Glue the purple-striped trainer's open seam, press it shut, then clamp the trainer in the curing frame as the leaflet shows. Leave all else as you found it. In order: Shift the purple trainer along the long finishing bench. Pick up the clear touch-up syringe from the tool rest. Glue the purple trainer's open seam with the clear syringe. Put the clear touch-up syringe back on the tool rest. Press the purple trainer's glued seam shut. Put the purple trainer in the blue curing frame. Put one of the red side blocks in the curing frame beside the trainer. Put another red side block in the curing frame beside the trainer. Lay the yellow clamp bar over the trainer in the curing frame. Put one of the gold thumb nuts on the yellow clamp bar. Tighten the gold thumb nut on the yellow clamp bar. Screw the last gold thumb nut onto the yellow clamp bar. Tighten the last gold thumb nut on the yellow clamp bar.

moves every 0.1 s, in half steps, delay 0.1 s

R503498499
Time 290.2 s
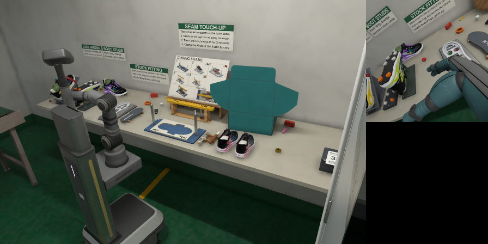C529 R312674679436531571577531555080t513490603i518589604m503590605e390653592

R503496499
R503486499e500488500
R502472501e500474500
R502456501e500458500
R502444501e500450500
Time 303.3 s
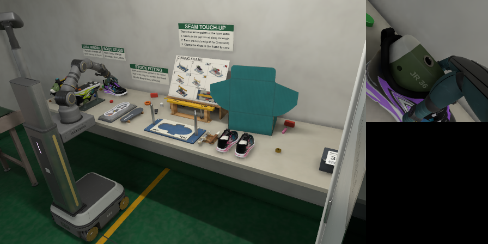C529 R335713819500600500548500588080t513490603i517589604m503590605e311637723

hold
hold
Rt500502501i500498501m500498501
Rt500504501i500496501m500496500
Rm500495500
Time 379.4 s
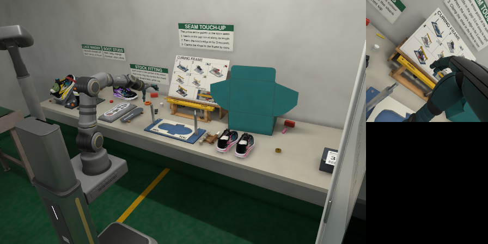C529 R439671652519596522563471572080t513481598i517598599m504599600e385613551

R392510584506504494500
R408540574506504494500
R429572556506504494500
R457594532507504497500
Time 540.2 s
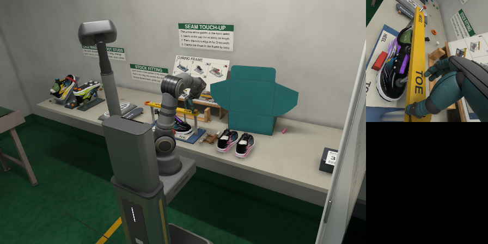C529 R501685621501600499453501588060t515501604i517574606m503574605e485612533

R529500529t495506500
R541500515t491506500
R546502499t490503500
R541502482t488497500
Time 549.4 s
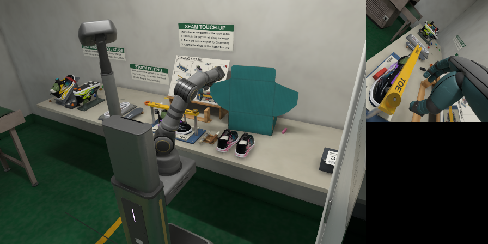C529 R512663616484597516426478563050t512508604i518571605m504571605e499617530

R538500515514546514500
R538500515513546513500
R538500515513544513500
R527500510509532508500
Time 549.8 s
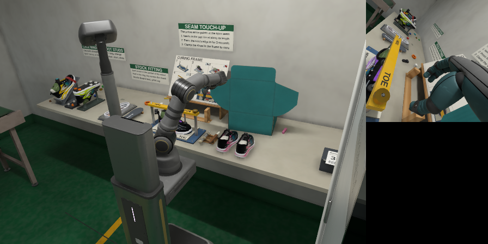C529 R518663619482594528447467578050t512508604i518571605m504571605e496616527

R516500505
hold
hold
hold
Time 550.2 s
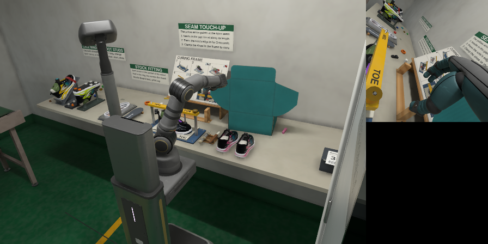C529 R521663620482593533456463582050t512508604i518571605m504571605e494615526

hold
B500502500
B501506500
B501511500
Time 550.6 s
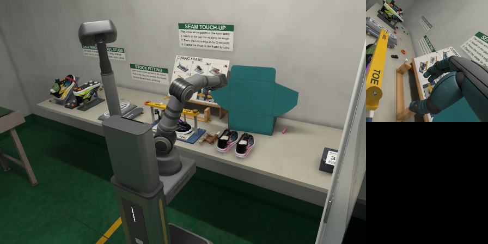C529 R521663621482593533456463582050t512508604i518571605m504571605e494615526

B501515500
B502519500
B502524500
B503528501
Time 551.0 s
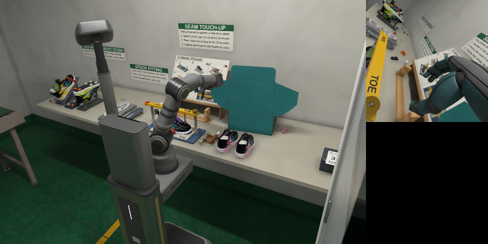C529 R515663624482593533456463582050t512508604i518571605m504571605e490615529

B503533501
B504537500
B504541500
B504544500
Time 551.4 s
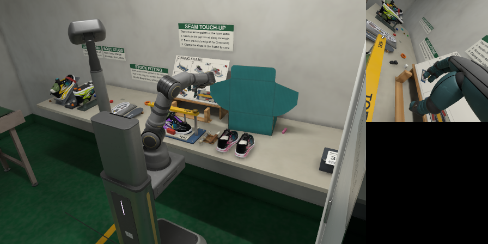C529 R506663631482593533456463582050t512508604i518571605m504571605e480615537

B504548501
B505552500
B505556500
B506559500
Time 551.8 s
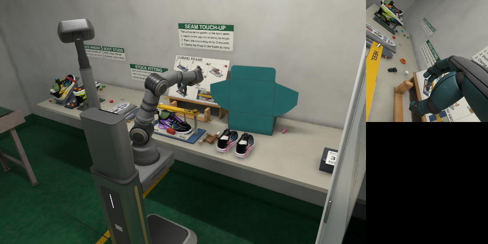C529 R489663644482593533456463582050t512508604i518571605m504571605e465615549

B506562501
B506565501
B506567501
B506570500
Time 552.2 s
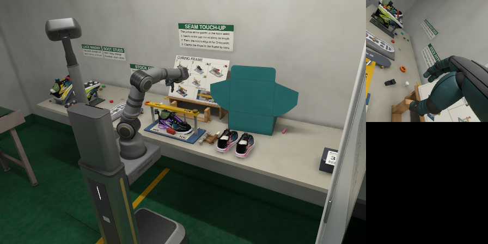C529 R469663660482593532456463582050t512508604i518571605m504571605e446615563

B507572500
B507575500
B507577501
B507578501
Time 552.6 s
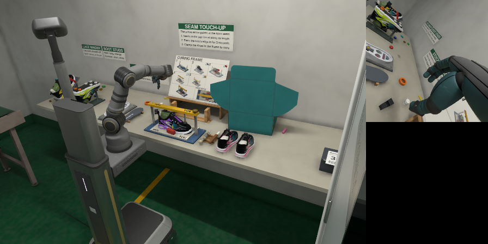C529 R446663677482593532456463582050t512508604i518571605m504571605e423615581

B508579501
B508581501
B508582501
B508583500
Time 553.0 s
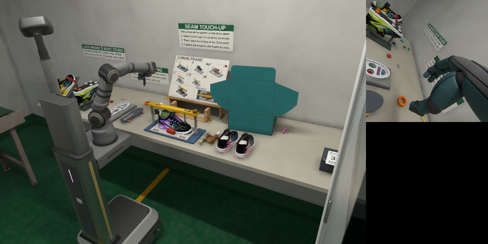C529 R420663697482593532455463582050t512508604i518571605m504571605e398615600

B508583500
B508583501
B507583501
B507583501
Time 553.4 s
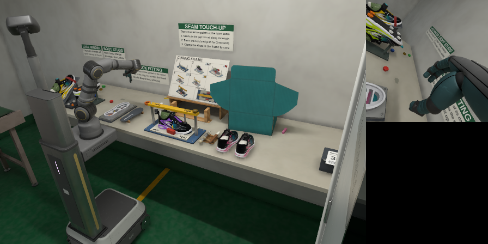C529 R393663717482593532455463581050t512508604i518571605m504571605e371615620

B507582500
B508581501
B508580500
B508579501
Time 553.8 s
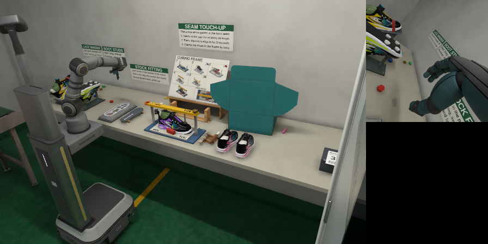C529 R367663737482593532455463581050t512508604i518571605m504571605e345615640

B507577500
B507576501
B507574500
B507572501
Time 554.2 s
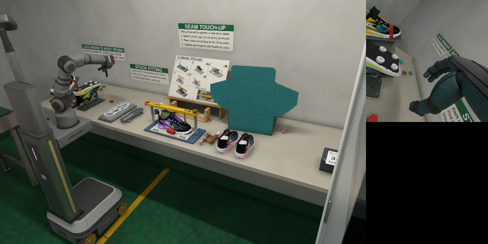C529 R342663755482593532455463581050t512508604i518571605m504571605e320615658

B507569501
B506566501
B506563500
B505560500
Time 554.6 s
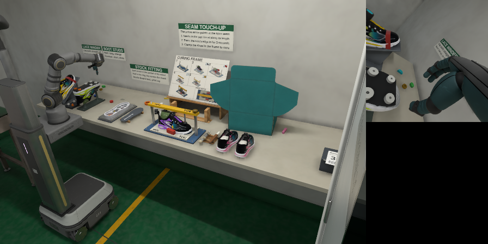C529 R320663772482593532455463581050t512508604i518571605m504571605e298615675

B505557500
B505554501
B505551501
B505547500
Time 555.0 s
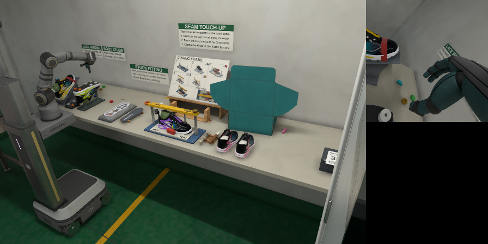C529 R304663784482593532455463581050t512508604i518571605m504571605e279615689

B504543500
B504538500
B503534501
B503530500
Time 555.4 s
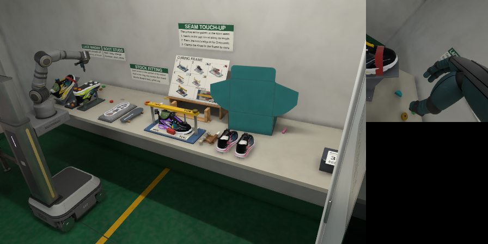C529 R288663795482593532455463581050t512508604i518571605m504571605e265615699

B502527500
B502522500
B502517500
B501512500
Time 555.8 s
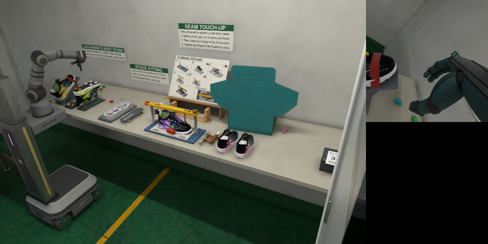C529 R280663801482593532455463581050t512508604i518571605m504571605e256615706

B501508500
B500504500
hold
hold
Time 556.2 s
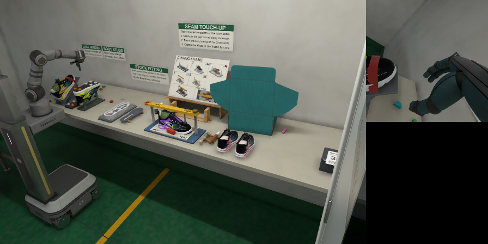C529 R278663803482593532455463581050t512508604i518571605m504571605e253615708

hold
hold
R521526526511500502500
R542554549519502503500
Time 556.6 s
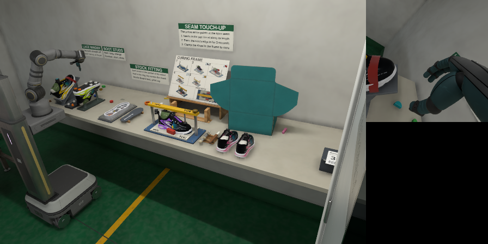C529 R278663803482593532455463581050t512508604i518571605m504571605e253615708

R559580570525504502500
R564592578522504500500
R555598577508506491500
R547606574492504483500
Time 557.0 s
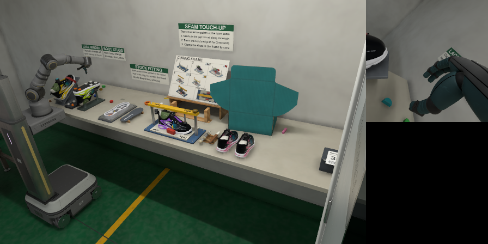C529 R287675814481588544456453577050t512508604i518571605m504571605e268623710

R540610570479506477500
R535612566474504473500
R535608564473504472500
R532602560473504472500
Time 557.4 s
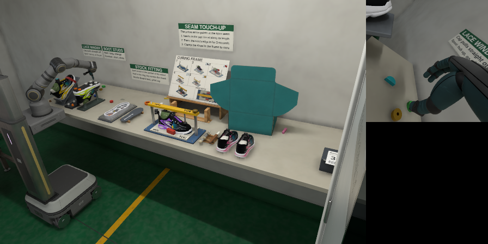C529 R294693825493593535453466582050t512508604i518571605m504571605e276633722

R530590553476504475500
R524578547478504478500
R519562537485504483500
R513546528487502487500
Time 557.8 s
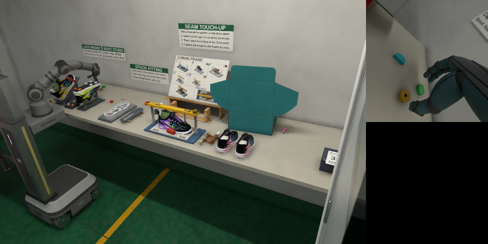C529 R299708833506598521451484586050t512508604i518571605m504571605e276641736

R509528515
hold
hold
hold
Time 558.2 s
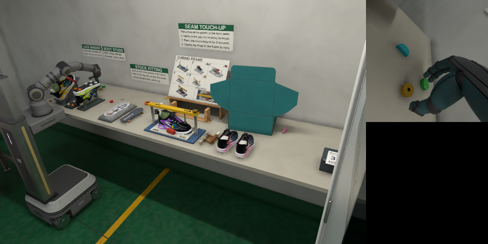C529 R301713836510598517451490587050t512508604i518571605m504571605e275645741

R498520511
R496542521
R495558526
R497558522
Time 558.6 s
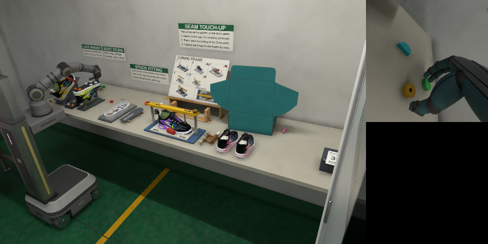C529 R300717838510598517451490587050t512508604i518571605m504571605e275647743

R498546513
R498538506
R501528503
R500524500
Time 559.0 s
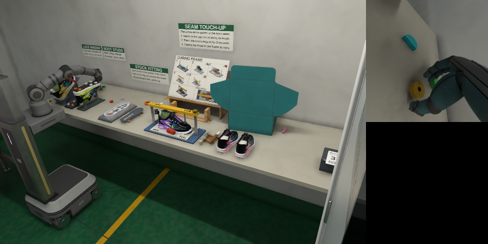C529 R300724840510598517451490587050t512508604i518571605m504571605e276654746

R500516500
hold
hold
hold
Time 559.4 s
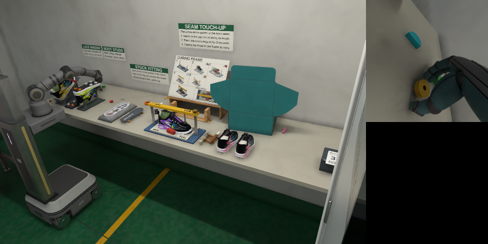C529 R300727840510598517451490587050t512508604i518571605m504571605e276655746

Rt501506500i500495500m500495500
hold
Ri500495500m500495500
Rt501505500i500495500m500495500
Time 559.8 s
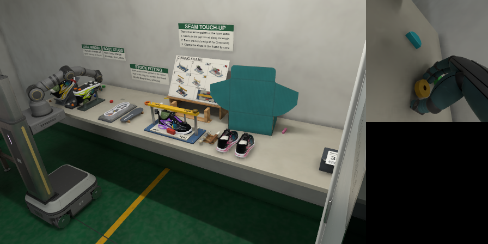C529 R300727840510598517451490587043t512511604i518567605m504567605e276655746

Rt500505500i500495500m500495500
Ri500495500m500495500
Rt500504500i500495500m500495500
Rt501504500i500495500m500495500
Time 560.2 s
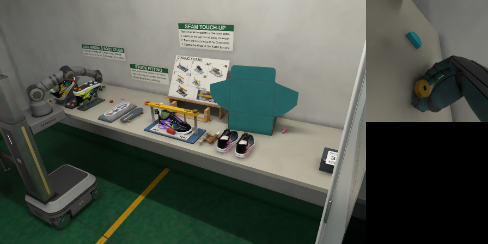C529 R300727840510598517451490587033t512515604i518561605m504561605e276655746

Ri500495500m500495500
Rt501504500i500495500m500495500
Rt500499500i500495500m499500500
Rt501503500i500499500m500499500
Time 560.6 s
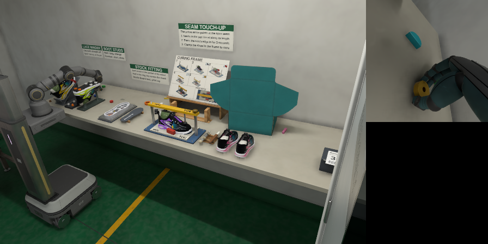C529 R300727840510598517451490587027t512517604i518556605m504556606e276655746

Rt501508499i500496499m500498499
Rt502514497i500494497m500496498
R500492500i500493497
R500476500t501514497i499491497m500495498
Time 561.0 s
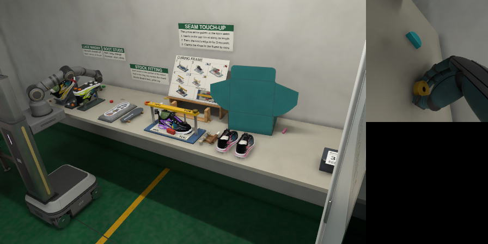C529 R300728840510598517451490587025t512518604i518556605m503556605e276655746

R502450497500504500500m500495499
R508420488502508501500
R516404472502518504500
R526400453506530506500
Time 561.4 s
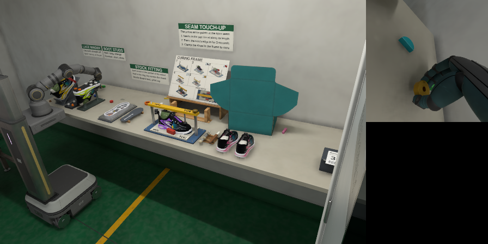C529 R300722840510598517453490588024t513519604i517556605m503555605e275651745

R535406437507540507500
R543410428509546508500
R542412425509548508500
R542414425509548508500
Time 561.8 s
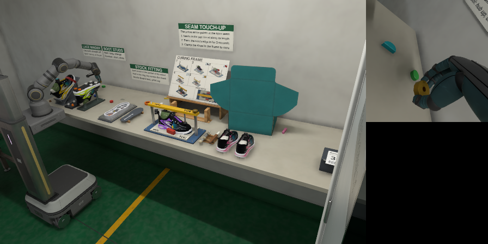C529 R306704830511598519474484595024t512519604i517556605m503555605e273637735

R542414425509548508500
R542414425509548508500
R542414425510548507500
R542414425510548507500
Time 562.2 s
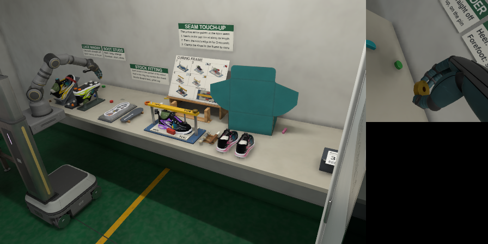C529 R312692819511597521498479598024t512519604i517556605m503555605e267625724

R542414425509548504500
R542414425509548504500
R541414427511548502500
R541414427512550503500
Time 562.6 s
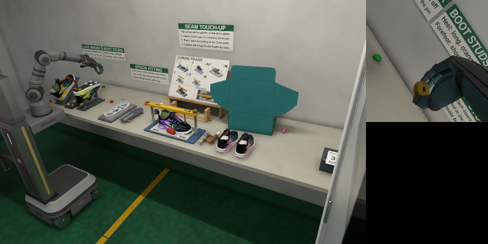C529 R320676805515596523529473592024t512519604i517556605m503555605e256617717

R541414427512550501500
R541414427512548501500
R539416427510546499500
R538420432510544499500
